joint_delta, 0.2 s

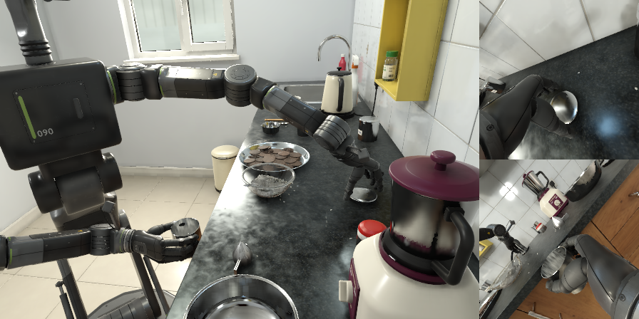R joints 47 12 -110 92 -61 -48 -158, 339 195 899, 4 100 -9, 100 -4 0, 68, tips 15 6 124, 21 88 125, 4 89 125, -12 89 121, -28 89 109. L joints 86 52 -114 42 -111 57 -99, 546 657 935, 1 2 -100, -26 -96 -2, 95, tips 15 8 124, 21 -102 126, 4 -102 126, -13 -102 122, -27 -99 105. Torso joints 369. Camera 980 -40 1410, -76 50 -42, 57 82 -6

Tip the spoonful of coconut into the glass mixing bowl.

R533513507564562488445485t501522498i500488500m500494499r500496500l500500500 L543530493572478529511501t500499500i500499500m500500500r500500500l500498499
